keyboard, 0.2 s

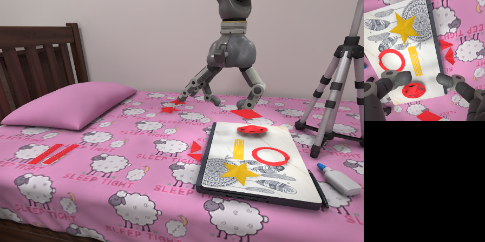R 118 189 545, 0 100 1, -86 -1 52, 44, tips 0 -35 158, 30 125 157, 0 32 160, -30 125 157. Camera 930, -1 39 92, 100 2 0

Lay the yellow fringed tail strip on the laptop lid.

esc
